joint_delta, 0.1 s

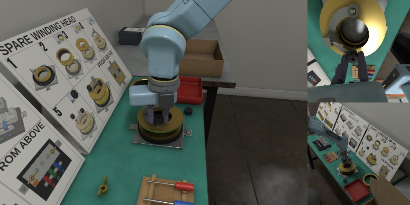R joints 72 41 47 117 -59 49 -113, 412 -274 856, 0 0 -100, -97 -26 0, 24. Torso joints 472. Camera 370 122 1171, 13 -82 -56, -99 -16 -1

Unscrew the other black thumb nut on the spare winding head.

R504499500500505505498510
